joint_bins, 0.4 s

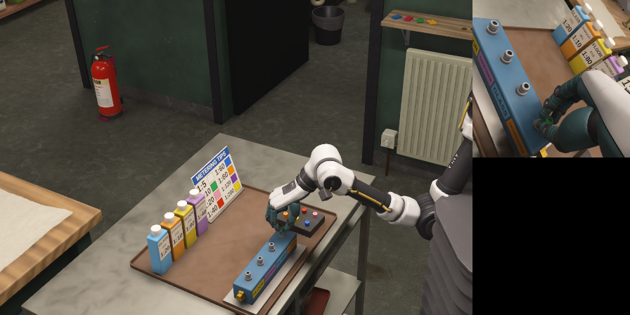R joints 15 -2 111 -1 -85 -2, 501 -217 100, 5 0 -100, 100 3 5, 3, tips 16 38 124, 24 55 124, 6 57 125, -10 43 56, -22 42 51. Torso joints 418. Base. Camera 614 1069 1198, 0 -83 -56, -100 4 -6

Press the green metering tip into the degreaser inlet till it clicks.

132 128 133 128 120 128 0 128 128 128 128 128 128 128 128 128 128 128 128 128 128 128 128 128 128 128
